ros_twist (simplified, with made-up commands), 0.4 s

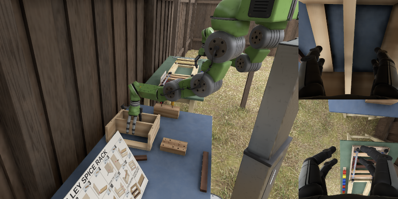R 577 -447 343, 6 -1 -100, 80 59 4, 60, tips 19 -38 146, 18 38 147, -18 38 146, -18 -38 147. L 571 239 74, -3 6 -100, 54 -84 -7, 126, tips 18 74 146, 18 -74 147, -18 -73 147, -18 74 147. Base. Camera -287 912 790, 66 -61 -43, -67 -74 3

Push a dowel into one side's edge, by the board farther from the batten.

right_twist: {linear: {x: 0.000, y: 0.000, z: 0.000}, angular: {x: 0.00, y: 0.00, z: 0.00}}
right_gripper: {position: 0.060}
right_thumb: {thumb_x: 0.000, thumb_y: 0.000, thumb_z: 0.000}
right_index: {index_x: 0.000, index_y: 0.000, index_z: 0.000}
right_middle: {middle_x: 0.000, middle_y: 0.000, middle_z: 0.000}
right_ring: {ring_x: 0.000, ring_y: 0.000, ring_z: 0.000}
left_twist: {linear: {x: -0.002, y: -0.001, z: 0.164}, angular: {x: -0.03, y: -0.01, z: -0.04}}
left_gripper: {position: 0.126}
left_thumb: {thumb_x: 0.000, thumb_y: 0.000, thumb_z: 0.000}
left_index: {index_x: 0.000, index_y: 0.000, index_z: 0.000}
left_middle: {middle_x: 0.000, middle_y: 0.000, middle_z: 0.000}
left_ring: {ring_x: 0.000, ring_y: 0.000, ring_z: 0.000}
cmd_vel: {linear: {x: 0.000, y: 0.000}, angular: {z: 0.000}}
